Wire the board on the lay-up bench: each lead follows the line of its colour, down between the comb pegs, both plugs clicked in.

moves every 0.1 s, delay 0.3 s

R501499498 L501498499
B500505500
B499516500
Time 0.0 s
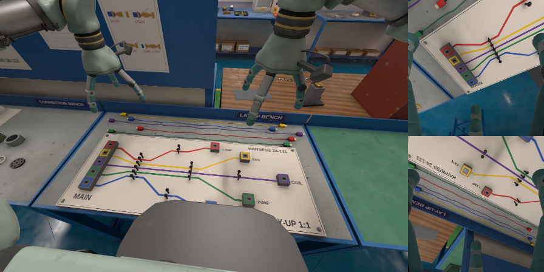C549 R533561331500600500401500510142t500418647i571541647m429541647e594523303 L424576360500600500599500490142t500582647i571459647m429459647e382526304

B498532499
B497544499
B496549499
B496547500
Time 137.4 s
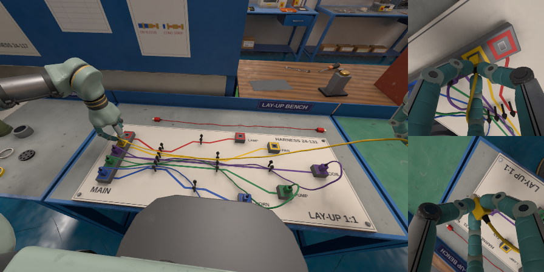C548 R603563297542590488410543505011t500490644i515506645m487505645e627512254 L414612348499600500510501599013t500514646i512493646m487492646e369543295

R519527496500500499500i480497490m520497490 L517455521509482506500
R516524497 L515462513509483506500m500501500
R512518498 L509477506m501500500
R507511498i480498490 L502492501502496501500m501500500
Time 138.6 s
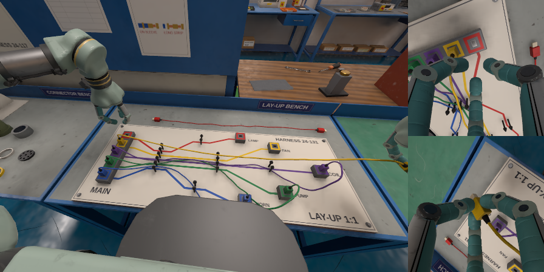C548 R612578296543589488410544505011t500490644i515506645m487505645e633523250 L418598357493599509492491599023t500519647i517490647m484490647e374536300

hold
L508498494503494502500t500495500i496502500m504503500
R501499499501500501500 L517497490506487504500
R502499499 L529496484510478507500t500495500i496502500m505503500
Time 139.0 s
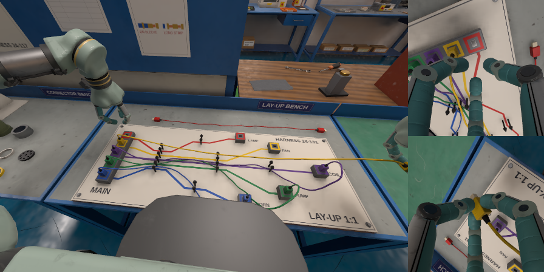C548 R612578296543589488410544505011t500490644i515506645m487505645e633523250 L418598357493599509492491599023t500519647i517490647m484490647e374536300

R503499499 L537495480513472509500t500495500i496503500m505503500
R503498499 L542496477514468510500t500495500i496503500m505503500
R503498498 L543496477515467510500t500495500i496503500m505503500
R503498498 L543496478515467510500t500495500i495503500m505503500
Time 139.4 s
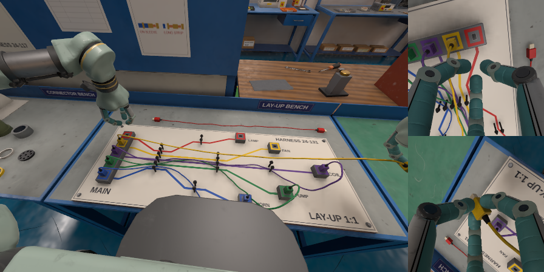C548 R612578296543590489410543506011t500490644i515506645m487505645e634524249 L426597353484598515473481595012t500513647i513493647m489493647e377535304

L542496478515467510500t500495500i495502500m505503500
R502499499 L543496478515467510500t500495500i495503500
R502499499 L542496477515467510500t500497498i496502498m505503497
R503499499 L543496477516466511500t500494497i493504496m508505495e577490530
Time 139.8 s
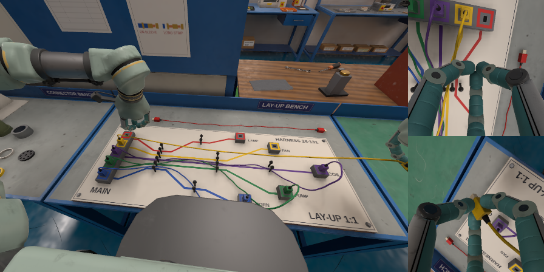C548 R613578296542590489410543505011t500490644i515506645m487505645e634524249 L439596346466591522445462574001t500508647i508496647m493496648e392530315

L541497478515467510500m507504496e579486522
R502498498i481497490 L537501481513471509500
L531507484509476508500m507504496
L520518490504484506500e543510510
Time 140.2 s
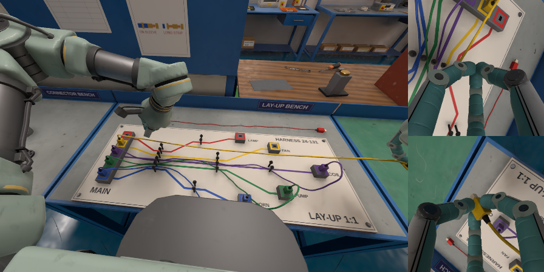C549 R614578296542590489410543506011t500490644i515506645m487505645e634524248 L453595339447582521429444542000t500507647i507496647m494496648e416527325

L511528495499491504500e528518509
R497498500 L504535499495495502500
R495498500 L501537501492495501500
R493498500 L500537501492495501500t500492496i491505495m510506494
